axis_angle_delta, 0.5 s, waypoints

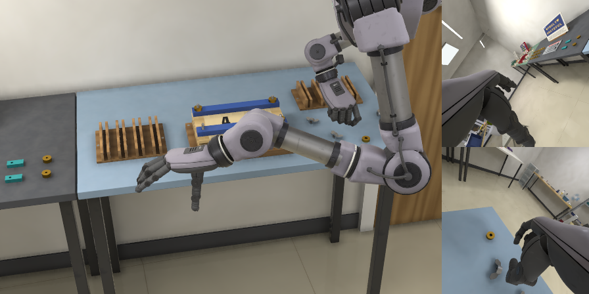R -10 -263 66, 0 -1 -100, -59 81 0, 17, tips 15 24 108, 23 68 109, 5 43 74, -11 40 66, -27 37 60. L 432 342 310, 41 23 -89, -91 21 -36, 96, tips 15 12 123, 26 -105 124, 5 -106 125, -16 -106 122, -40 -102 103. Base. Camera 282 1489 1264, 3 -81 -59, -100 -1 -3

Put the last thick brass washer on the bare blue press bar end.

right position: -7.0 0.0 -3.9; rotation: 0.04 -0.01 1.00 5.2; gripper: 1.7; thumb: 0.0 0.0 0.0; index: 0.0 0.0 0.0; middle: 0.0 0.0 0.0; ring: 0.0 0.0 -0.1; little: 0.0 0.0 -0.1
left position: 0.0 0.0 0.0
base: 0.0 0.0 0.0
